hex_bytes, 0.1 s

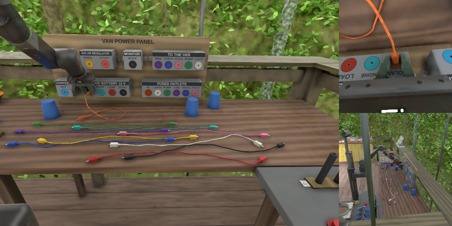R -418 336 878, -2 85 53, -100 0 -3, 24. Base. Camera 443, 1 46 89, 100 -2 0

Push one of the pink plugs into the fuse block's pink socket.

80D8017C5800800800C70800800800
